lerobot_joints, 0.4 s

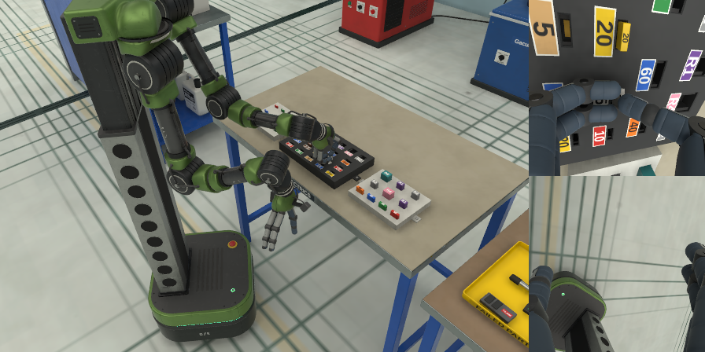R joints 31 -2 122 14 -110 98, 377 -445 78, -14 -44 -89, -57 -70 43, 126, tips 0 -75 146, 12 74 147, -12 74 147. L joints -41 23 76 -54 -83 -105, 584 -59 41, 24 14 -96, 80 54 27, 0, tips 0 9 127, 12 -5 129, -12 -6 128. Torso joints 686. Base. Camera 343 -1300 1080, 0 75 -66, 100 -6 -7
{"right_j1.pos": 31.4, "right_j2.pos": -2.4, "right_j3.pos": 121.8, "right_j4.pos": 14.2, "right_j5.pos": -109.5, "right_j6.pos": 98.4, "right_grip.pos": 100, "right_thumb_x.pos": 0.0, "right_thumb_y.pos": -74.9, "right_thumb_z.pos": 145.6, "right_index_x.pos": 11.5, "right_index_y.pos": 73.7, "right_index_z.pos": 146.7, "right_middle_x.pos": -11.5, "right_middle_y.pos": 73.7, "right_middle_z.pos": 146.7, "left_j1.pos": -41.4, "left_j2.pos": 23.5, "left_j3.pos": 75.6, "left_j4.pos": -53.5, "left_j5.pos": -82.6, "left_j6.pos": -105.2, "left_grip.pos": 0, "left_thumb_x.pos": 0.0, "left_thumb_y.pos": 9.5, "left_thumb_z.pos": 127.2, "left_index_x.pos": 11.5, "left_index_y.pos": -5.4, "left_index_z.pos": 129.5, "left_middle_x.pos": -11.5, "left_middle_y.pos": -6.2, "left_middle_z.pos": 127.7, "t1.pos": 685.8, "forward.pos": 0.0, "left.pos": 0.0, "turn_left.pos": 0.0}

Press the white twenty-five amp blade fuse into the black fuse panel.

{"right_j1.pos": 31.3, "right_j2.pos": -1.9, "right_j3.pos": 121.5, "right_j4.pos": 14.2, "right_j5.pos": -109.8, "right_j6.pos": 98.5, "right_grip.pos": 100, "right_thumb_x.pos": 0.0, "right_thumb_y.pos": -74.8, "right_thumb_z.pos": 145.6, "right_index_x.pos": 11.5, "right_index_y.pos": 73.6, "right_index_z.pos": 146.8, "right_middle_x.pos": -11.5, "right_middle_y.pos": 73.6, "right_middle_z.pos": 146.8, "left_j1.pos": -41.4, "left_j2.pos": 23.5, "left_j3.pos": 73.2, "left_j4.pos": -53.2, "left_j5.pos": -81.7, "left_j6.pos": -104.0, "left_grip.pos": 0, "left_thumb_x.pos": 0.0, "left_thumb_y.pos": 5.7, "left_thumb_z.pos": 127.8, "left_index_x.pos": 11.5, "left_index_y.pos": -5.6, "left_index_z.pos": 129.4, "left_middle_x.pos": -11.5, "left_middle_y.pos": -5.2, "left_middle_z.pos": 129.1, "t1.pos": 683.8, "forward.pos": 0.0, "left.pos": -0.1, "turn_left.pos": 0.0}
